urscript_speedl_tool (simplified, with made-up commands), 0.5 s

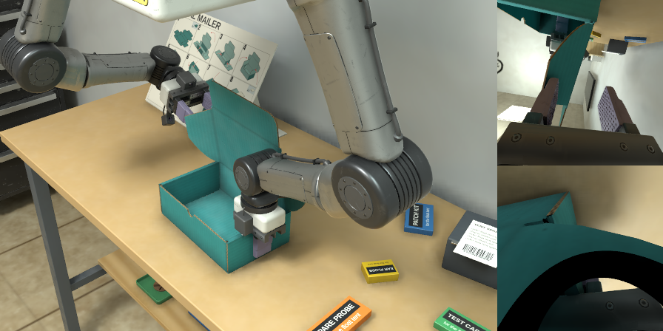R 18 746 893, 0 100 0, 62 0 -78, 9. L -104 592 1158, 58 35 -74, 79 0 62, 56. Base. Camera 773, 0 53 85, 100 0 0

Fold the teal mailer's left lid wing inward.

right: speedl(in_tool([0.000, -0.002, 0.000, 0.00, 0.00, 0.00]), a=5)
right: rq_move(255)
left: speedl(in_tool([-0.025, -0.005, 0.069, 0.00, 0.00, 0.00]), a=5)
left: rq_move(110)
set_base([0.000, 0.000, 0.000])
